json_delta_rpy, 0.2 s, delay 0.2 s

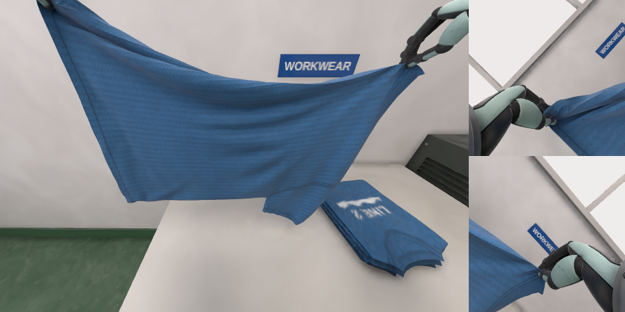R 517 -331 546, 49 0 -87, 87 1 49, 0, tips 15 38 102, 19 47 104, 7 44 104. L 517 294 633, 57 -9 -82, -81 12 -58, 0, tips 13 -34 105, 18 -43 106, 3 -38 105. Base. Head 0 22. Camera 179 0 551, 85 0 -53, 0 -100 0

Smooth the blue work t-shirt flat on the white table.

{"right": {"position": {"x": -0.5, "y": 0.0, "z": 0.2}}, "left": {"position": {"x": -0.5, "y": 0.0, "z": 0.2}}}
